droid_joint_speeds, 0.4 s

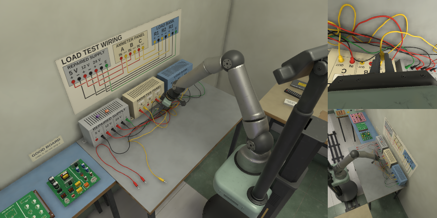R joints 17 35 19 107 15 15 -42, 640 27 892, 45 22 -87, -42 91 1, 10. Torso joints 489. Base. Camera -112 799 1868, 51 -54 -67, -73 -68 -1

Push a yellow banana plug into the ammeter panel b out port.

[-0.72, 0.32, -0.91, -0.48, 0.14, -0.01, 0.94, 1.00, 0.000, 0.000, 0.000, 0.000]
